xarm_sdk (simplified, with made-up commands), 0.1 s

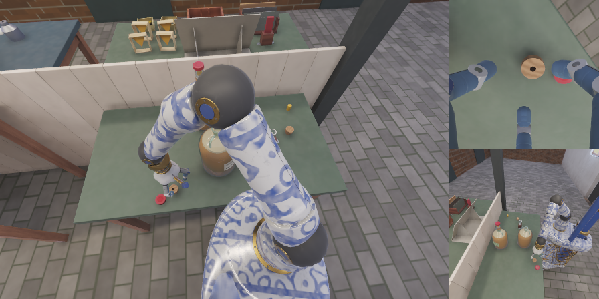R 240 387 809, 0 -1 -100, -50 86 -1, 67, tips 0 -42 147, 36 20 146, -36 21 146. Base. Camera 6 158 1519, 50 5 -87, 11 -99 0
arm.set_servo_cartesian([240.1, 387.2, 809.3, -179.4, -0.3, -149.7])
arm.set_gripper_position(403)
arm.move_thumb(0.0, -41.7, 146.6)
arm.move_index(36.2, 20.4, 146.2)
arm.move_middle(-36.2, 20.8, 146.4)
base.move(0.0, 0.0, 0.0)

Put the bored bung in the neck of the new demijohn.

arm.set_servo_cartesian([238.1, 399.8, 790.1, -179.4, -0.3, -149.7])
arm.set_gripper_position(405)
arm.move_thumb(0.0, -41.7, 146.2)
arm.move_index(36.5, 20.5, 146.2)
arm.move_middle(-36.3, 20.8, 146.3)
